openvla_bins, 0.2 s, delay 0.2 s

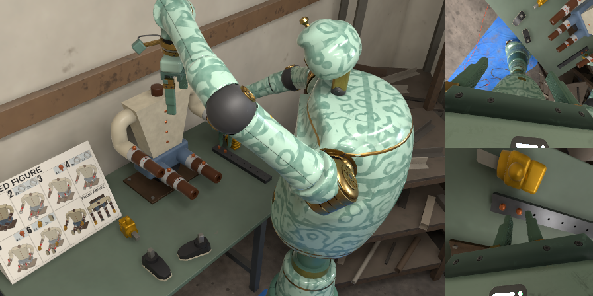R 13 -19 1995, -2 79 61, 97 16 -17, 25. L -108 -126 1157, -2 79 61, 17 -60 78, 110. Base. Camera 1268, 2 -79 -61

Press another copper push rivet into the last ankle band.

128 136 133 128 128 128 58 128 128 128 128 128 128 255 128 128 128
